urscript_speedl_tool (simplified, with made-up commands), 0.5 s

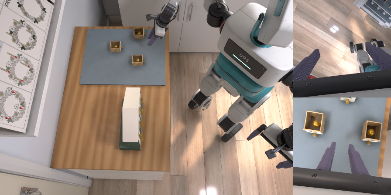R -21 1187 859, -38 93 1, 3 0 100, 36. L 414 943 169, 0 100 0, -65 0 76, 128. Base. Camera 2126, -3 92 39, 100 3 0

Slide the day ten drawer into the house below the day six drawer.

right: speedl(in_tool([-0.004, 0.175, 0.028, 0.00, 0.00, 0.01]), a=5)
right: rq_move(184)
left: speedl(in_tool([0.000, 0.000, 0.000, 0.00, 0.00, 0.00]), a=5)
left: rq_move(0)
set_base([0.000, 0.000, 0.000])
